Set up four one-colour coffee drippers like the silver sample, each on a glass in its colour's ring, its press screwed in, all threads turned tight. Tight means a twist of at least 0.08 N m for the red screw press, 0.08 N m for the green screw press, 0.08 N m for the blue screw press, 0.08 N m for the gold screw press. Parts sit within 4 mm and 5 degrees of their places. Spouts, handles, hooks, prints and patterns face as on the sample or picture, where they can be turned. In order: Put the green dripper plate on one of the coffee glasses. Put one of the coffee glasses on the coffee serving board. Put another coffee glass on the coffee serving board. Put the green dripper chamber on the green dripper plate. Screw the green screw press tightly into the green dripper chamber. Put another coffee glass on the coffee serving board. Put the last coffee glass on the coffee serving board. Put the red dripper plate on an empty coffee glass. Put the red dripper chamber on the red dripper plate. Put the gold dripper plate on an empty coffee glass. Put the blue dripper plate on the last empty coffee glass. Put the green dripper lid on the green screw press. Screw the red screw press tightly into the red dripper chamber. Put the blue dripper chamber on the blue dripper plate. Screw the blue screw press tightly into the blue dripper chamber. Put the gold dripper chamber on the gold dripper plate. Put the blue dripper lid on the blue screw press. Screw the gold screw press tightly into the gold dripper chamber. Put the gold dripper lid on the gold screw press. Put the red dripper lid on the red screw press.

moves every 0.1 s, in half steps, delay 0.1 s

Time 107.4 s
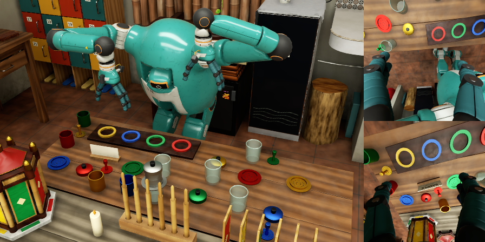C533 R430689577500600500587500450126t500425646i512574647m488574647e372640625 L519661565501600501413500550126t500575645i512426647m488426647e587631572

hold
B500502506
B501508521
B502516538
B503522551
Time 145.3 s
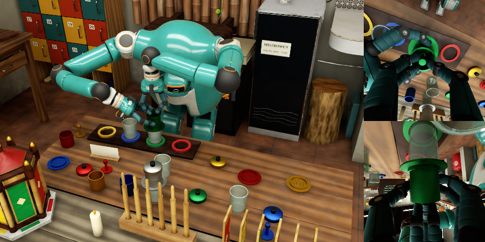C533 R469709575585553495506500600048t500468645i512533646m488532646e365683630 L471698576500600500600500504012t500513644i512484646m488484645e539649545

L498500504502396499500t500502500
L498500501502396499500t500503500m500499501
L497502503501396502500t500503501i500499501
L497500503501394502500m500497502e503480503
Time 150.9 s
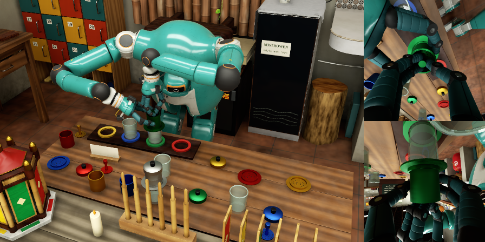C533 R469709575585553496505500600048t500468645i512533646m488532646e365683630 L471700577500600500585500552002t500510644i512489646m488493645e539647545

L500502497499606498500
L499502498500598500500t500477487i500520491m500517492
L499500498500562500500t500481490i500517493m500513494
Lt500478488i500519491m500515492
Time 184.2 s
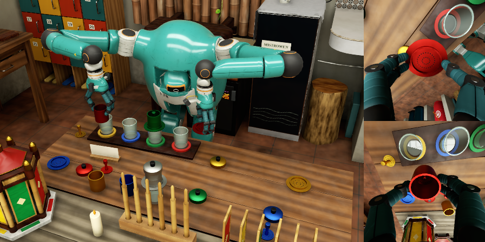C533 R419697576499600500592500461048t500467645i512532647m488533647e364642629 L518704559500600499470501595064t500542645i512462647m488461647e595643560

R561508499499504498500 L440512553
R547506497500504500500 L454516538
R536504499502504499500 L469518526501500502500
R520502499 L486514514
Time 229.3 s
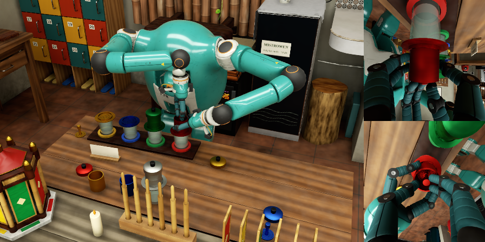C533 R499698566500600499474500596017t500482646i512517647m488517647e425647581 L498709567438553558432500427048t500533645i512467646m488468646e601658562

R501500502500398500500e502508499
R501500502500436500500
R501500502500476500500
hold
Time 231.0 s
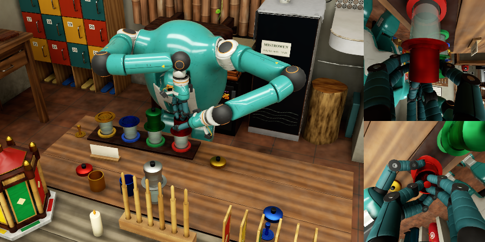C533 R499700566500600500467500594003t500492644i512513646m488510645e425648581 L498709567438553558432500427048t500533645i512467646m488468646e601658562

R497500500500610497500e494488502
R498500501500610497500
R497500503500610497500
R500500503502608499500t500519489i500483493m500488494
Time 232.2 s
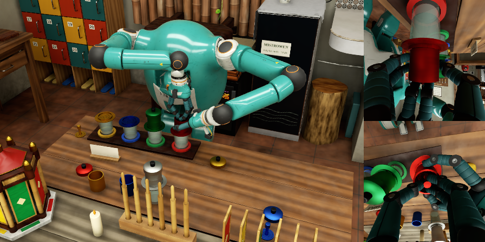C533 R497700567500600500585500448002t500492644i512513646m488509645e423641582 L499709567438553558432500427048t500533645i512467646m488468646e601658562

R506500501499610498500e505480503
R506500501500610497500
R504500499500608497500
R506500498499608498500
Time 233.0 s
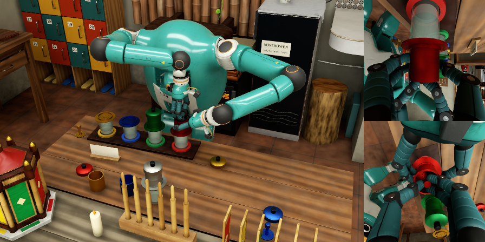C533 R499700568500600500442500419002t500492644i512513646m488509645e426634584 L498709567438554557432500427048t500533645i512467646m488469646e601658562

R502500496499608498500e508476506
R502500496500602500500
R500500497500564500500
R499500498500524500500
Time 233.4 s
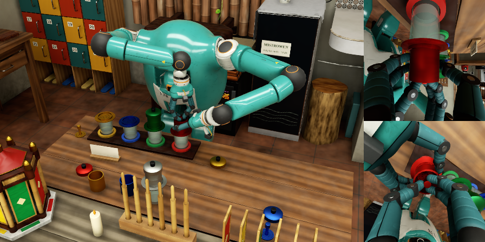C533 R499700567500600500401499485002t500492644i512513646m488509645e427630585 L498709567438553558432500427048t500533645i512468646m488469646e600658562

Rt500520488i500483492m500487494
Rt500517491i500485494m500490496
R500498500t500513494i500489496m500492497
R500496500t500505498i500496499m500497499
R500494500t500499500i500501500m500500499
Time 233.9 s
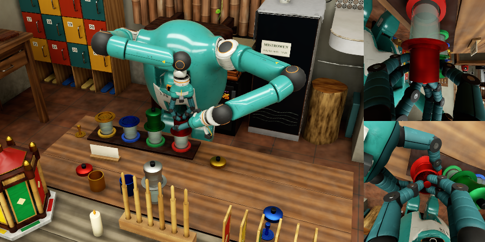C533 R499700567499600500400499496003t500492645i512513646m488510645e427630585 L498709567438554558432500427048t500533645i512468646m488469646e600658562

R500490500t500498500i500502500m500502500
R500488500499496498500t500497499i500503499m500503499
R500490500499484498500t500497499i500503499m500503499
R500496500500466500500
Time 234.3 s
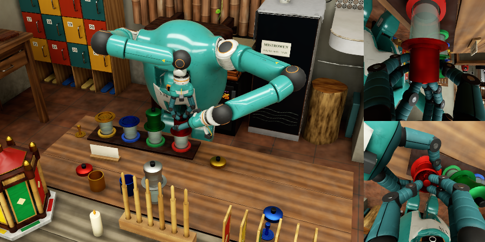C533 R499699567500600499400500494009t500488645i512516647m488512646e427629585 L498709567438553558432500427048t500533645i512468646m488469646e601658562

R500500500501434502500i500501500m500502500
R498502501501406502500i500498500e496516495
R497502503501392502500
R497500503500390500500
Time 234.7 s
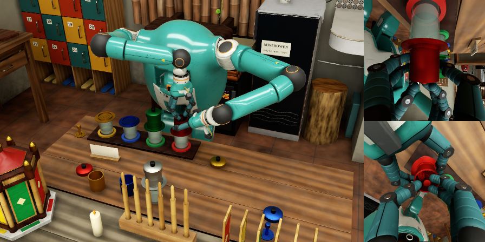C533 R499698567500600500413500450013t500486644i512517646m488514645e426631585 L498709567438553558432500427048t500533645i512468646m488469646e601658562

R498500501500390500500t500498500e492516496
R497500500498390501500
R497500500500388503500m500500501
R496502501501388502500t500498501i500501501m500501501
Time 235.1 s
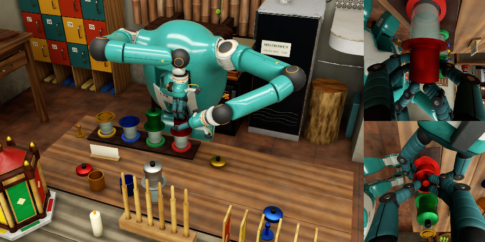C533 R499698567500600499478499402013t500485644i512516646m488515645e425635584 L498709567438554558432500427048t500533645i512468646m488469646e601658562

R496500498501390502500t500498501m500501501e495518497
R496500498501390502500t500498501m500501501
R499500498500390500500e500512497
R499502498500390500500m500501500
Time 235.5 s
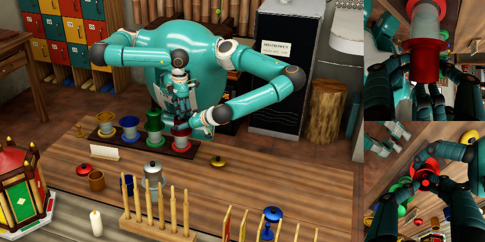C533 R498698567500600500557500418017t500483645i512517647m488516646e424640583 L498709567438554558432500427048t500533645i512468646m488469646e601658562

R499500496498390501500
R499500496500390503500e503512497
R499500496500390503500
R502500496500388500500
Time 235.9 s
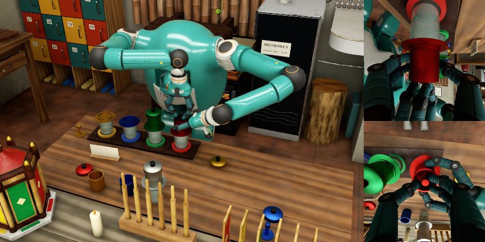C533 R497698567500600500599500487017t500483645i512517647m488517646e424643582 L498709567438553558432500427048t500533645i512468646m488469646e601658562

R502500496501388502500e503512497
R502500496500390503500
R503500497498390501500e506508498
R503500497500390500500
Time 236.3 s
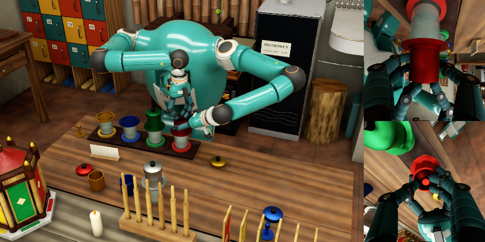C533 R498698566500600500577500564017t500483645i512517647m488517646e424646581 L498709567438553558432500427048t500533645i512468646m488469646e601658562

R502500499501390502500
R503500500500390503500e504504499
R506500501500390503500
R503500500501390502500
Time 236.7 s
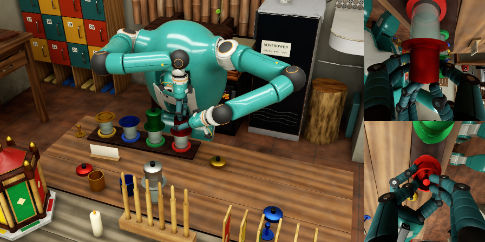C533 R498698566500600500505500600017t500483645i512517647m488517646e425648581 L498709567438553558432500427048t500533645i512468646m488469646e601658562

R501502502500390500500e502508499
R503500500500396500500
R501500502500434500500
hold
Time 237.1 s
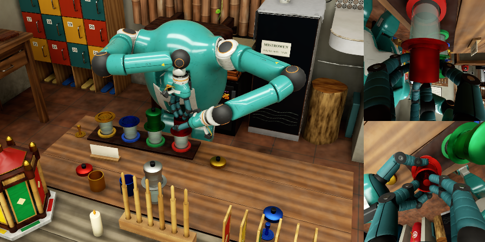C533 R499698566500600500431500572017t500483645i512517647m488517646e426649581 L498709567438553558432500427048t500533645i512468646m488469646e601658562

R500500500
R502500499500500500500
hold
Rt500504500i500496500m500496500
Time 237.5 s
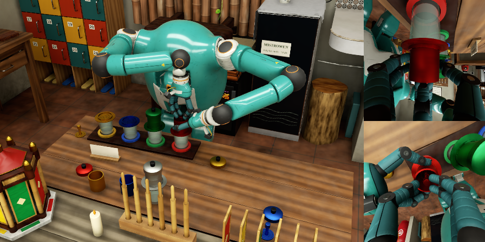C533 R499698566500600500424500565017t500483645i512517647m488517646e426650581 L498709567438553558432500427048t500533645i512468646m488469646e601658562

R498504501t500505500i500495500
R498506501t500505500i500495500m500496500
R500508500t500505500i500501500m500496500
R502508499t500505500m500501500
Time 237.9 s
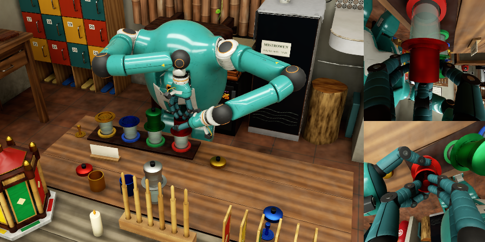C533 R499699566500600500424500565010t500487645i512514647m488514646e426650581 L498709567438553558432500427048t500533645i512468646m488469646e601658562

Rt500505500m500501500
R500504500500504500500t500509496i500489496m500492497
R499502498500522500500t500518490i500479492m500483493
R499502498500546500500t500525484i500474488m500476489
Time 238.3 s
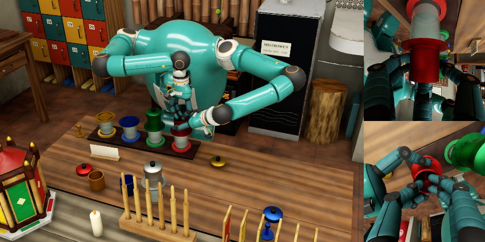C533 R499700566500600500425500566006t500491646i512515647m488513646e426651581 L498709567438553558432500427048t500533645i512468646m488469646e601658562

R499502498500570500500m500479490
R499500498500588500500t500525484m500479490e498488501
R497500500499598498500i500477489
R497500500499600498500
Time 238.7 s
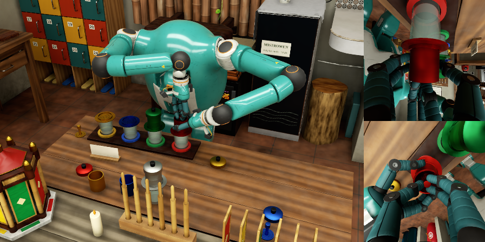C533 R499700566500600500464500593002t500492645i512512646m488510645e426650581 L498709567438553558432500427048t500533645i512467646m488469646e601658562

R497500500500600497500
R497500500500600497500e498490501
R498502501499598498500
R500502503500598500500
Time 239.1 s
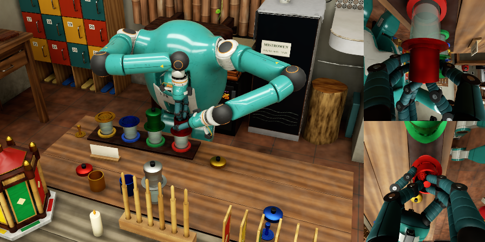C533 R498700566500600500537500593002t500492645i512512646m488510645e424648581 L498709567438553558432500427048t500533645i512467646m488469646e601658562

R500502503502600499500
R500502503500600497500e498492501
R500502503499600498500
R501502502499600498500
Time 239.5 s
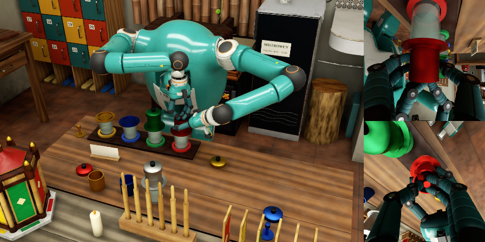C533 R497700566500600500590500543002t500491645i512512646m488509645e424646581 L499709567438553558432500427048t500533645i512467646m488469646e601658562

R503502503499598498500e501488502
R503502503499598498500
R503502503500600497500
R504502502500600497500e501488502
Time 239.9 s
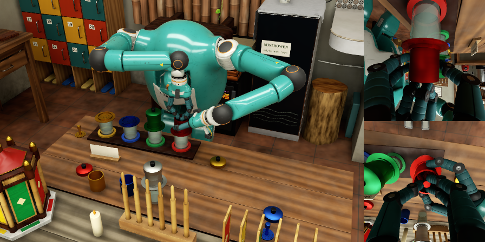C533 R497700567500600499596500471002t500491645i512511646m488509645e424644582 L499709567438553558432500427048t500533645i512467646m488469646e601658562

R504502502502600499500
R504502502500594500500
R504502499499574498500
R503502500499550498500
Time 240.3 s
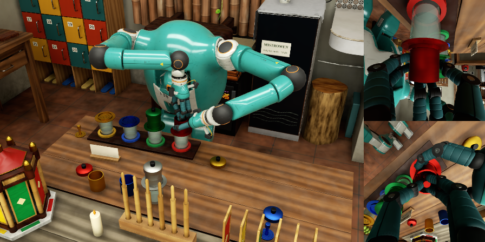C533 R498700568500600500551500414002t500491645i512511646m488509645e424642582 L499709567438553558432500427048t500533645i512467646m488469646e601658562

R502502499500540500500
R502502499500536500500
R503500497502536499500e501492502
R503500497502536499500
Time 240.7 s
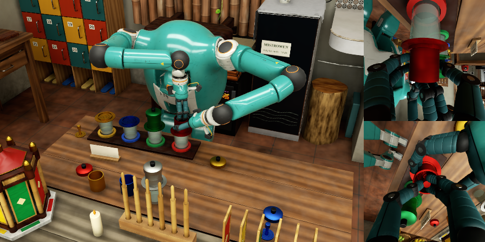C533 R498700568500600499519499402002t500491644i512511646m488509645e424641582 L499709567438554558432500427048t500533645i512467646m488469646e601658562

R502502499500536500500
R503502500499536498500
R503500500499538498500
R503500497500538500500
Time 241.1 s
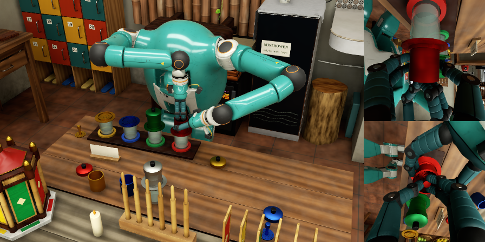C533 R498700568500600500492500400002t500491644i512511646m488510645e424639583 L499709567438554558432500427048t500533645i512467646m488469646e601658562

R503502497500536500500
R502500499500536500500
R502500499500536500500e500488503
R502500499500538500500
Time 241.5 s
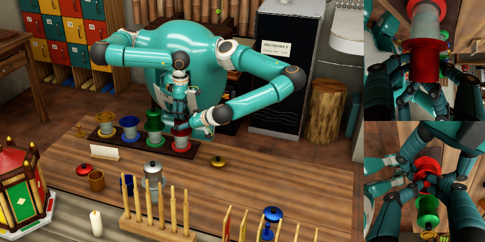C533 R499700568500600500465499407002t500491644i512511646m488510646e425639583 L499709567438554558432500427048t500533645i512468646m488469646e601658562

R502500499499538498500
R502502499499536498500
R502500499502526499500
R502500499502518499500
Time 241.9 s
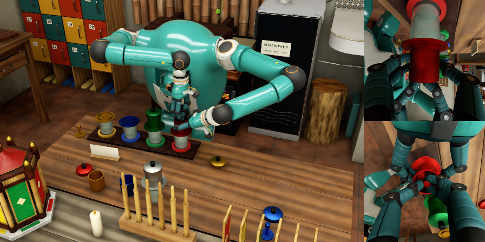C533 R499700568500600499440499420002t500491644i512511646m488510646e425637583 L499709567438554558432500427048t500533645i512468646m488469646e601658562

R500500500500498500500 L500500500500500500500
hold
hold
hold
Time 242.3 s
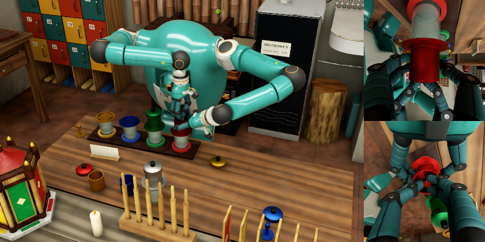C533 R499700568500600499438499421002t500492644i512511646m488510646e425637583 L499709567439554558431500428048t500534645i512468646m488469646e600658562

hold
Rm500480490 Lt500475493i500519496m500519495
Rt500519489i500484493m500485493 L500498500t500490498i500507499m500508499
Rt500504497i500495498m500497498 Lt500501500i500499500m500499500
R500498500t500492500i500504500m500505500 L499498498t500502500i500498500m500498500
R500496500t500491501i500506500m500507501 L499498498t500502500i500497500m500497500
R500492500t500491501i500506500m500508501 Lt500503500i500496500m500496500
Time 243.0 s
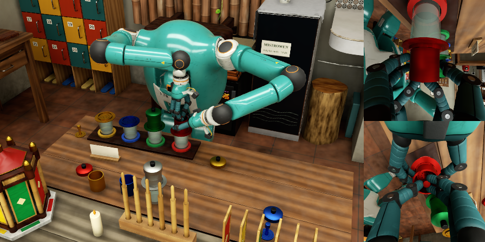C533 R499700568500600499438499421006t500489644i512512646m488511645e425637583 L499708567439554558431500427052t500536646i512466646m488467646e600658562

R500486500 Lt500510500i500488500m500488500
R500480500t500496501i500501501m500502501 Lt500510500m500488500
R500486500t500499500m500499500 Li500493501m500491500
Rt500501500i500499500
